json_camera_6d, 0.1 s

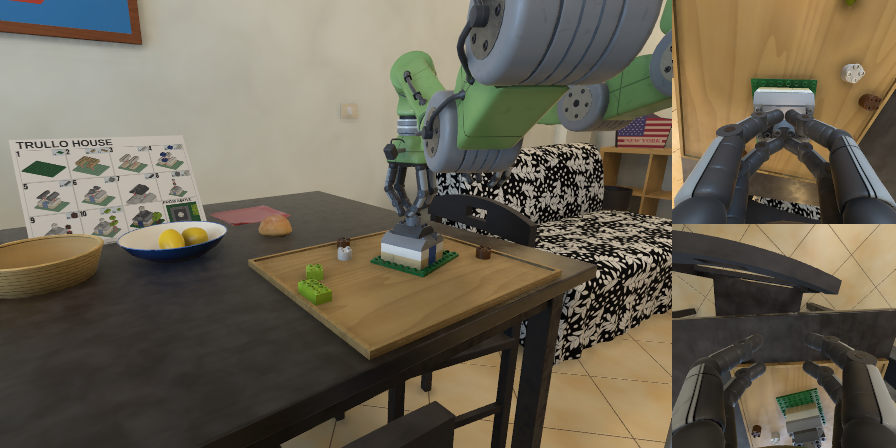R 389 -115 1003, 1 97 26, 54 21 -81, 45, tips 18 -31 147, 18 30 147, -18 30 147, -18 -30 146. L 152 -31 790, 2 96 28, -75 -17 64, 0, tips 19 8 147, 18 -8 147, -18 -7 146, -18 7 146. Base. Camera 303, -1 -97 -26
{"right": {"position": [0.389, -0.115, 1.003], "rotation": [0.840, -0.150, 0.521, 0.542, 0.211, -0.814], "gripper": 0.045, "thumb": [0.018, -0.031, 0.147], "index": [0.018, 0.030, 0.147], "middle": [-0.018, 0.030, 0.147], "ring": [-0.018, -0.030, 0.146]}, "left": {"position": [0.152, -0.031, 0.790], "rotation": [-0.661, 0.220, -0.718, -0.750, -0.171, 0.639], "gripper": 0.000, "thumb": [0.019, 0.008, 0.147], "index": [0.018, -0.008, 0.147], "middle": [-0.018, -0.007, 0.146], "ring": [-0.018, 0.007, 0.146]}, "base": [0.000, 0.000, 0.000]}

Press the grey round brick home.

{"right": {"position": [0.388, -0.115, 1.004], "rotation": [0.840, -0.150, 0.521, 0.542, 0.210, -0.814], "gripper": 0.045, "thumb": [0.018, -0.030, 0.147], "index": [0.018, 0.030, 0.147], "middle": [-0.018, 0.030, 0.147], "ring": [-0.018, -0.030, 0.146]}, "left": {"position": [0.151, -0.038, 0.789], "rotation": [-0.661, 0.197, -0.724, -0.750, -0.163, 0.640], "gripper": 0.000, "thumb": [0.019, 0.008, 0.146], "index": [0.018, -0.008, 0.147], "middle": [-0.018, -0.009, 0.146], "ring": [-0.018, 0.008, 0.146]}, "base": [0.000, 0.000, 0.000]}
